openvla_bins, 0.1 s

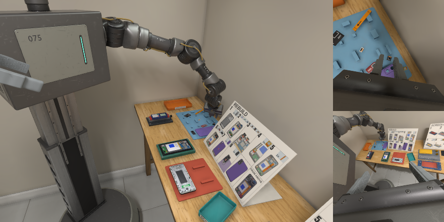R -276 -71 368, 59 22 78, 67 41 -62, 110. L 309 31 1221, 22 50 84, 92 19 -35, 27. Base. Camera 719, 2 -86 -51

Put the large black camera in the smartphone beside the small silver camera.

128 128 128 128 128 128 255 131 134 133 131 134 132 63 128 128 128
